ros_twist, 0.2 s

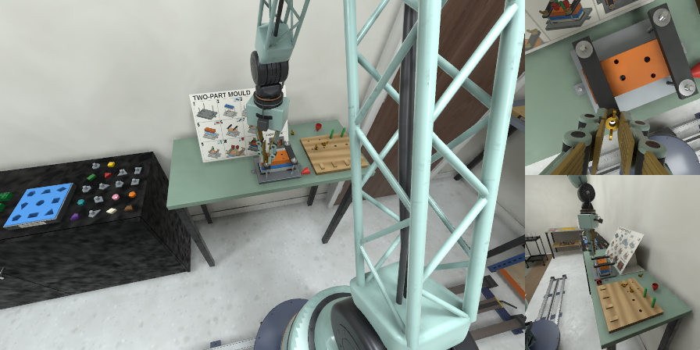R 628 62 142, 0 0 -100, -50 -87 0, 17. Camera 56 195 726, 63 -13 -76, -20 -98 0

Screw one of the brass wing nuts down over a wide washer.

twist: {linear: {x: 0.006, y: 0.004, z: -0.005}, angular: {x: 0.00, y: 0.00, z: 0.00}}
gripper: {position: 0.009}
